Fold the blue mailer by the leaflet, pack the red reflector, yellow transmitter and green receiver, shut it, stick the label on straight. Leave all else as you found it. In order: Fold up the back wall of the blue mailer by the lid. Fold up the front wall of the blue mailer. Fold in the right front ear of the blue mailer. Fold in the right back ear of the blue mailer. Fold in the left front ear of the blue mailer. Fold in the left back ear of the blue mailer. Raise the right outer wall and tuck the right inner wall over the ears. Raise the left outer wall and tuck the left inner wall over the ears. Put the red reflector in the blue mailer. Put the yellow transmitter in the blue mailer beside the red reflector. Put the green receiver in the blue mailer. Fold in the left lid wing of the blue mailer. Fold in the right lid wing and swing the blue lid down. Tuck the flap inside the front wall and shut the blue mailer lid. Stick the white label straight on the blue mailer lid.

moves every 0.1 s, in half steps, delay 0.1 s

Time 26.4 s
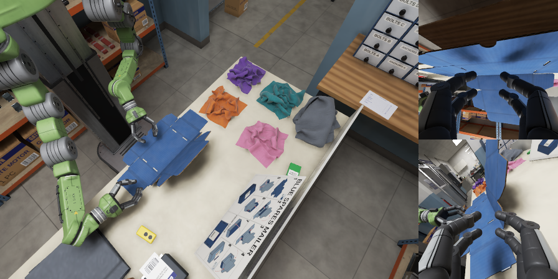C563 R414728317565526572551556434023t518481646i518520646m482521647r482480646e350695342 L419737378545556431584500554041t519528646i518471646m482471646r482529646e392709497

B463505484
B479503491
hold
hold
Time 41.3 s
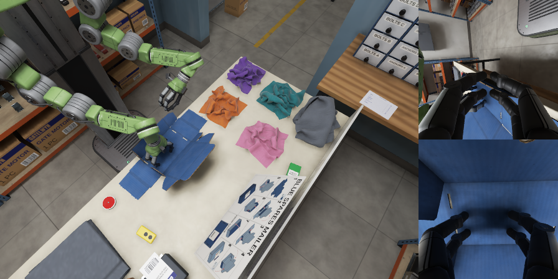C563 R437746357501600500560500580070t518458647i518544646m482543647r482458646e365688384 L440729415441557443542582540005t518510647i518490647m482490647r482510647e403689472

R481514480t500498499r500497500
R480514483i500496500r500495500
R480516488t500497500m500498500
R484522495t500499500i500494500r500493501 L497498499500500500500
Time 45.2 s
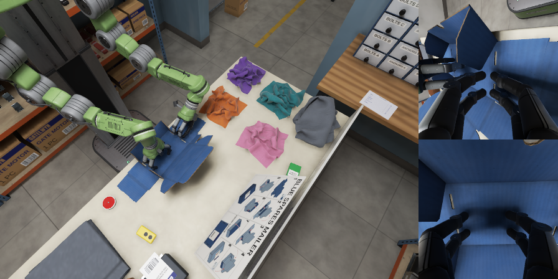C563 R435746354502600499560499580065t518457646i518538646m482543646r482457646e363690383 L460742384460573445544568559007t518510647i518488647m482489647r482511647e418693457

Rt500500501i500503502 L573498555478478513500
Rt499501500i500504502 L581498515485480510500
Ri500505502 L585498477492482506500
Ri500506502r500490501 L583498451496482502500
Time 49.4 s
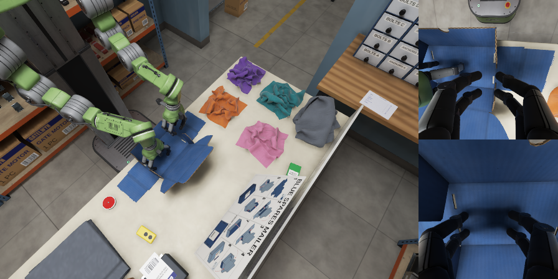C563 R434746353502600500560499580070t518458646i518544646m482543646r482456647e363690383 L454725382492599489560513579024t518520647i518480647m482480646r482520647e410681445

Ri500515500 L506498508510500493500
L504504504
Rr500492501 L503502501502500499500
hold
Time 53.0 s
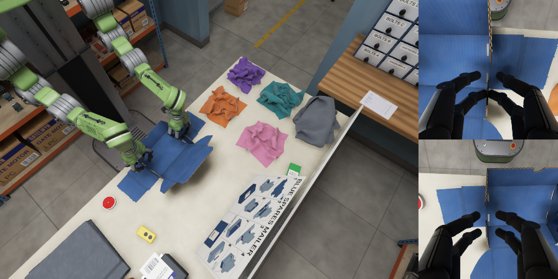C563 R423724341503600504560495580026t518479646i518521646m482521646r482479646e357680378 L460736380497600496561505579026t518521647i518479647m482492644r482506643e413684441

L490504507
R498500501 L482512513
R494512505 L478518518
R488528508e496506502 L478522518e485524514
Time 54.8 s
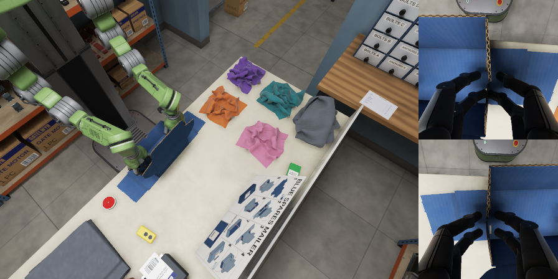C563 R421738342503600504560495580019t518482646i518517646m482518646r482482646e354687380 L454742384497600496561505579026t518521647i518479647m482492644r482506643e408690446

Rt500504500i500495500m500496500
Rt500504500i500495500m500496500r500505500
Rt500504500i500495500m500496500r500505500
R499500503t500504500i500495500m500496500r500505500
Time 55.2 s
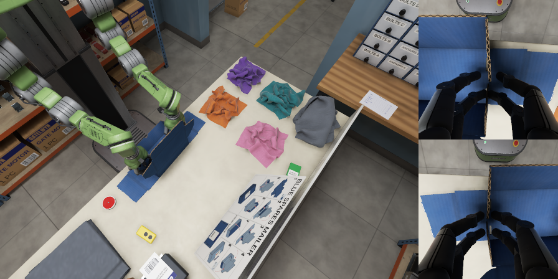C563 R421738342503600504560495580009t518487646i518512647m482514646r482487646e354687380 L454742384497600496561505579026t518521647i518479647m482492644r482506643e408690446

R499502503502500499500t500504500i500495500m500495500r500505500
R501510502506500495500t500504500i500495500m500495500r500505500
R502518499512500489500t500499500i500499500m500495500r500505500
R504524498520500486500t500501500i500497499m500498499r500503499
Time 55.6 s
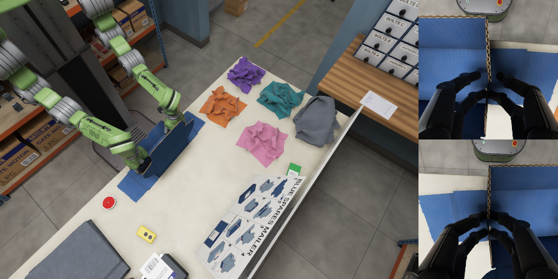C563 R421739342505600506560492579001t518491647i518508647m482509647r482492647e353687379 L454742384497600496561505579026t518521647i518479647m482492644r482506643e408689446

R504528498523500484500t500506498i500490496m500492496r500508496
R502522499524500481500t500511495i500485492m500486492r500514492
R500518500526500480500t500512494i500483491m500483491r500515492
R498522501521500485500r500513494
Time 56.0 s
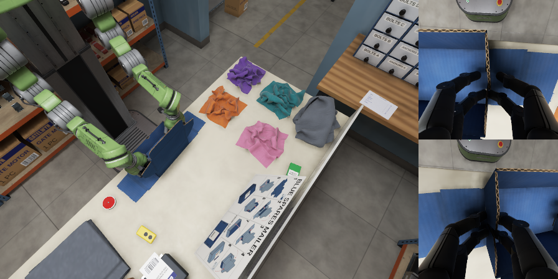C563 R422744342517596522558472577000t518492646i518507647m482509646r482495645e351689376 L454742384497600496561505579026t518521647i518479647m482492644r482506643e408690446

R498524501516500487500t501509496m500482492r500511495
R499522503m500482492r500510496
hold
R496514506503498501500
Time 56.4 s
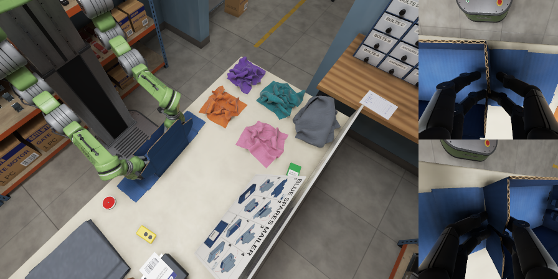C563 R423745341526591533555458572000t518493645i518507647m482511647r482497644e350691373 L454742384497600496561505579026t518521647i518479647m482492644r482506643e408689446

Rr500508497
hold
Lt500497500i500503500m500494503r500508504
Lt500495500i500505500
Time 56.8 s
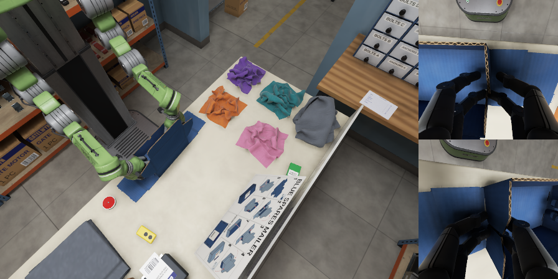C563 R423746341527590533554457572000t518493645i518507647m482511647r482496644e350691373 L454742384497600496561505579026t518521647i518479647m482492644r482506643e408690446

Ri500482491m500480491r500508498 Lt500495500i500505500r500507503
Lt500495500i500505500
Lt500495500i500505500
Lt500495500i500505500
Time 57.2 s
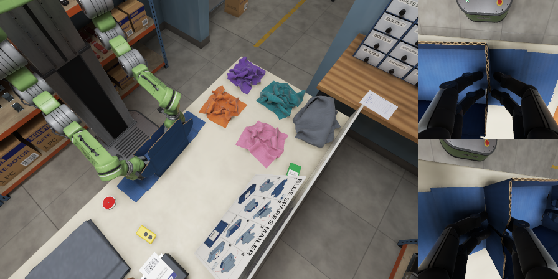C563 R423746341527590533554457572000t518493645i518507647m482511647r482496644e350691373 L454742384497600496561505579015t518515647i518484647m482486647r482513646e408689446

Lt500495500i500505500
Lt500495500i500505500
Lt500495500i500505500
Lt500495500i500505500
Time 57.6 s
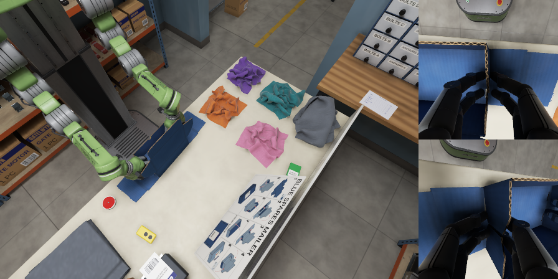C563 R423746341527590533554457572000t518493645i518507647m482511647r482496645e350691373 L454742384497600496561505579004t518509647i518490647m482486647r482514646e408689446

Ri500481490m500479490r500507498 Lt500499499i500502499m500502499r500499499
Lt500495497i500508496m500508497r500492497
Lt500491495i500514493m500514495r500487495
Lt500488494i500516492m500515493r500485494
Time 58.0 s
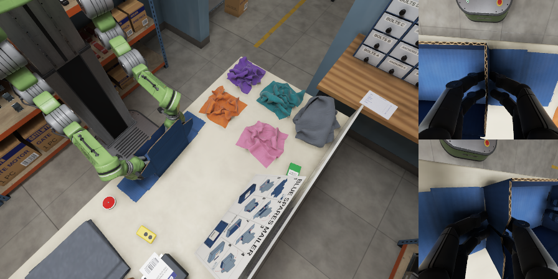C563 R423746341527590533554457572000t518493645i518507647m482511647r482496645e350691373 L454742384497600496561505579000t518507646i518492646m482490645r482510645e408689446

Li500516492m500511495r500490496
L501500502
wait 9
Rt500508497m501479489
hold
hold
R496510502500500504500t500504498i500490495m500489495r500504499
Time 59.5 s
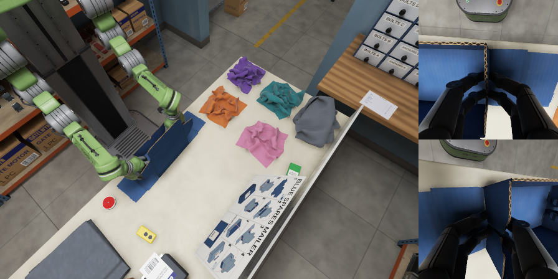C563 R423746341527590533554457572000t518493645i518507647m482511647r482496645e350691373 L454742384497600496561505579000t518506646i518493646m482492645r482506644e408690446

R496506500498500505500t500500499i500499500m500500501r500501500 L500502500
R496504500495500507500t500499500i500501500m500501500r500499500
R496500502489500510500t500498500i500501500m500501500r500498500
R496496502482500513500t500497501i500501499m500501499r500497500 L498502501492500506500
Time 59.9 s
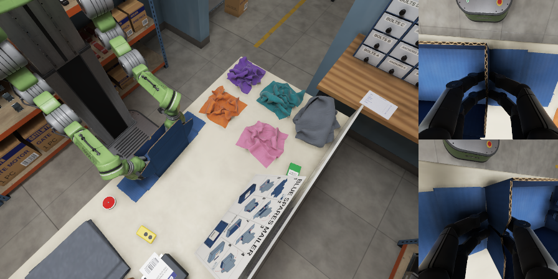C563 R422746341523592531556462574001t518493645i518510648m482513647r482495645e350690373 L454743384497600496561505579000t518506646i518493646m482492645r482507644e408690446

R496492502476500519500t500496501i500502499m500502499r500496500 L496506500484500513500
R499488503474500520500t500488501i500510499m500508500r500489501 L496508500479500515500
R502486504473500518500t500486501i500513500m500511500r500485501 L496512500478500518500
R502482504479500515500t500489501m500508500r500487501 L496514500477500521500
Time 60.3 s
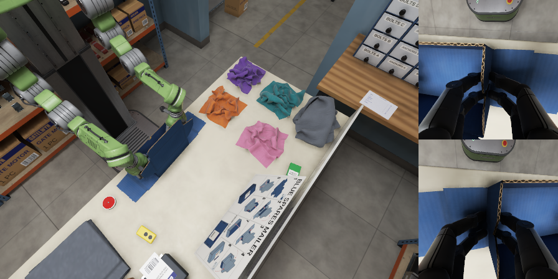C563 R422744341511598514560483578014t518485646i518515646m482517647r482488645e352689377 L454743383488598484560520578000t518506646i518492646m482492644r482506644e409691449

R501478502484500513500r500492501 L496518500476500519500
R500476500488500511500t500499500 L496524500479500517500
R498480501489500510500 L494528501487500513500t500491496m500513495r500493498
R499486498r500499500 L494524501493500508500
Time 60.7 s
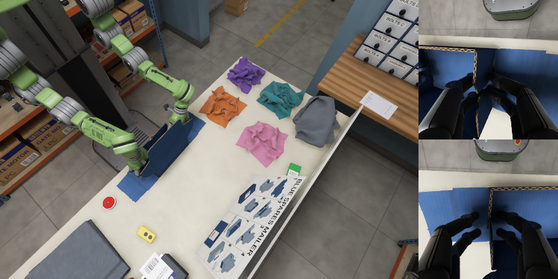C563 R422740341501600502561498579030t518477647i518523647m482523647r482478646e355687379 L454745382477592468556539573000t518505645i518491647m482490645r482505643e410693452

Lm500515494
hold
Lt501494498m500515493
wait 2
R500500500
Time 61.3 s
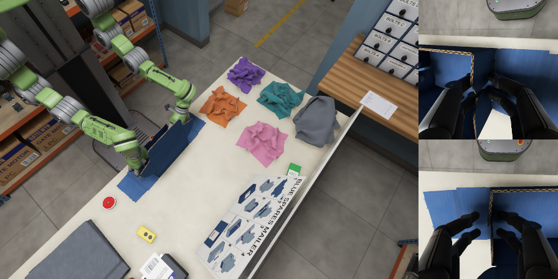C563 R422739340500600500561500580030t518477646i518523647m482523647r482477646e356686379 L454745382475591466555542572000t518504645i518490647m482490645r482506643e411693453

R502500499
hold
R500500500
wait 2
R500476500
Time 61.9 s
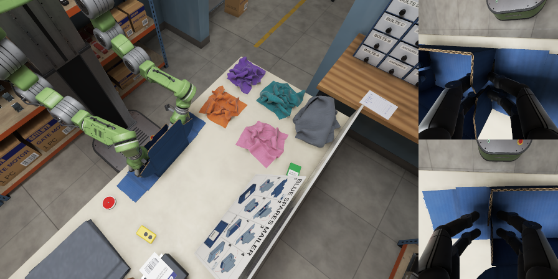C563 R422739340500600500561500580030t518477646i518523647m482523647r482477646e356686379 L454745382475591466555542572000t518504645i518490647m482490645r482506643e411693453

R496450497501500497500
R484440481512500489500 Li500519491m500516492r500494498
R469446460528500479500
R453474438539500471500 L492516502496502506500
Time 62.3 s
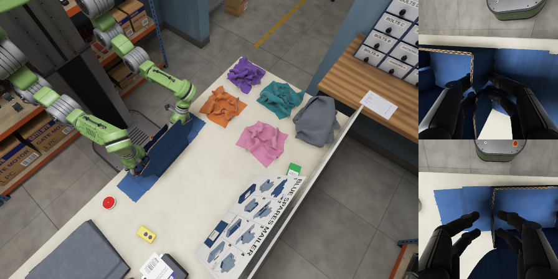C563 R420729338506600507560491579030t518477646i518523647m482523647r482477646e355682378 L454745382475591466555542572000t518504645i518490647m482490645r482506643e411693453

R444504425546500468500 L495516503491502509500
R439526419544500467500 L496518504487500513500
R440536421537502470500 L496518504485502514500
R443546428532502475500 L496518506485502514500t500495498i500520490m500516492
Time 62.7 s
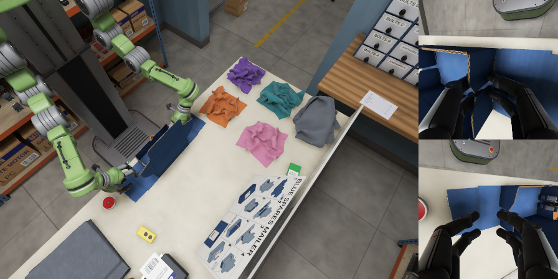C563 R408730322529588537554453570030t518477646i518523647m482523647r482477646e347680364 L454745382469586459552551568000t518504645i518490647m482490645r482506643e412694454

R452550439526500480500 L496518504488502511500
R472550467514500488500 L496516504493502508500
R494546492 Lt500493497i500519491m500515494r500491497
R502528504
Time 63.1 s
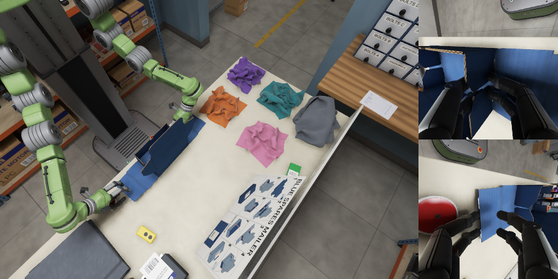C563 R400741312539576552547435560030t518477646i518523647m482523647r482477646e344680349 L454745382464581453550559564000t518504645i518489647m482489646r482506643e413694456

R502508504498500501500
hold
L492514502
Lm500516492r500493497
R501498502 L493514504496500504500
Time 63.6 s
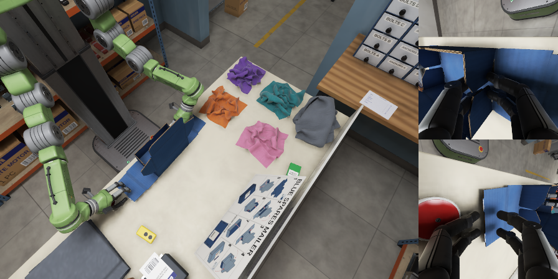C563 R401743312539577551547436561030t518477646i518523647m482523647r482477646e344682349 L454745383464581453549559564000t518503644i518489647m482488646r482505643e413694456

L493514504493500508500
L495514503491502509500
L495514503493502508500
L493514504494502505500
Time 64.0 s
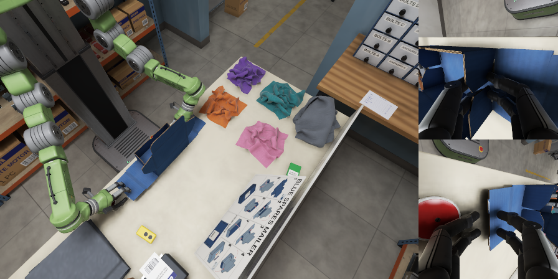C563 R401743312539577551547436561030t518477646i518523647m482523647r482477646e344682349 L454745383461577450547563561000t518503644i518489647m482488646r482505642e414695457

hold
L492514502499500503500
hold
R502500504
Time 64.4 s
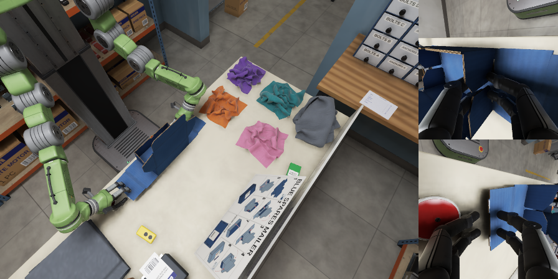C563 R401743312539577551547436561030t518477646i518523647m482523647r482477646e344682349 L454745383460576448547565559000t518503644i518489647m482488646r482505642e414695457

R510502515501502497500
R519502529503502496500 L492514502501502502500
R522500534504500498500 L491514500511502495500
R521498528504500498500 L489514496521500485500
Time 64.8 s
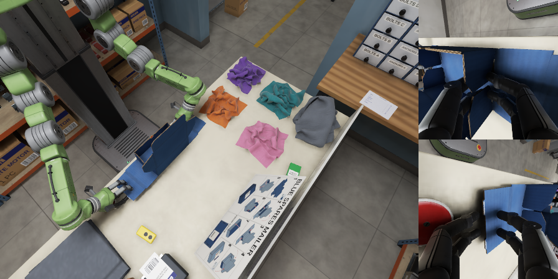C563 R403743315540576551546435560030t518477646i518523647m482523647r482477646e344684352 L454745383460576448547565560000t518503644i518489647m482488646r482505642e414695457

R513496518 L487512496534500474500
R505494506 L486514494544502467500
R501494502 L485516492549502464500
R499494503 L484518490553500462500
